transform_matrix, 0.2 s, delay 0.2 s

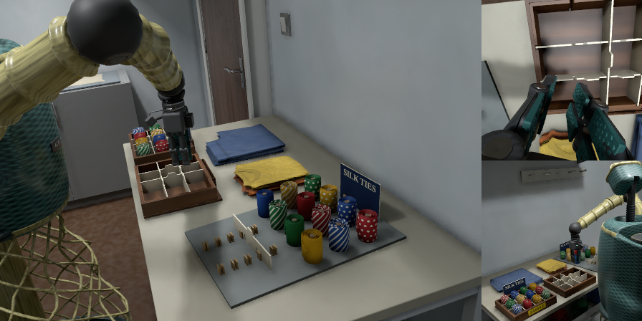R 531 53 150, 0 0 -100, 10 100 0, 26. Base. Camera 720 -1089 630, -1 91 -41, 100 -3 -9
matrix: -0.995 0.095 0.000 0.531 0.095 0.995 0.003 0.053 0.001 0.003 -1.000 0.150; gripper: 0.026
base: 0.000 0.000 0.000

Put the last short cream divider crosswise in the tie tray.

matrix: -0.900 0.436 0.006 0.586 0.436 0.900 -0.008 -0.028 -0.009 -0.005 -1.000 0.148; gripper: 0.040
